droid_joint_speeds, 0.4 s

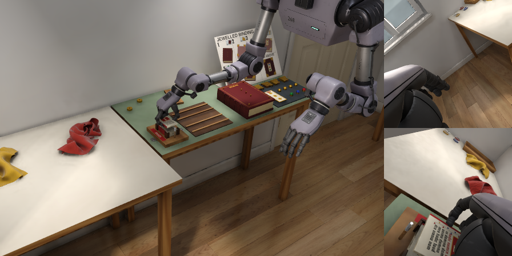R joints 7 1 84 -4 -55 8, 528 -288 69, 0 0 -100, 99 -11 0, 34, tips 15 13 114, 24 79 115, 5 45 63, -12 43 55, -28 40 51. L joints -14 9 138 5 -87 6, 370 290 237, 0 0 -100, -100 0 0, 96, tips 15 12 123, 26 -105 124, 5 -106 125, -16 -106 122, -40 -102 103. Torso joints 677. Base. Camera 1342 980 1039, -50 -67 -55, -81 58 4

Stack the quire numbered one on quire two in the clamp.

[-0.01, -0.06, -0.15, -0.23, 0.17, 0.09, 0.80, 0.000, 0.000, 0.000, 0.000, 0.000, 0.000, 0.000, 0.000, 0.000, 0.000, 0.000, 0.000, 0.000, 0.000, 0.000, 0.00, 0.00, 0.00, 0.00, 0.00, 0.00, 0.00, 0.000, 0.000, 0.000, 0.000, 0.000, 0.000, 0.000, 0.000, 0.000, 0.000, 0.000, 0.000, 0.000, 0.000, 0.000, 0.000, 0.000, 0.000, 0.000]
